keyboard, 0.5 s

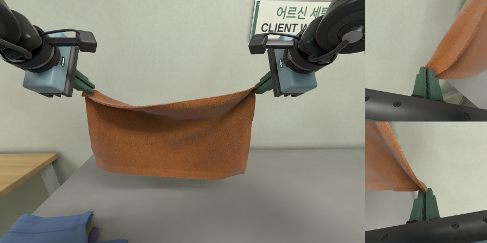R 209 41 374, -3 53 85, -1 -85 53, 3. L -243 39 361, -2 52 85, 2 85 -52, 3. Base. Head 0 20. Camera 420, 0 34 94, 100 0 0

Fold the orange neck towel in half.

R> a1 r1 z2 L> f1 x3
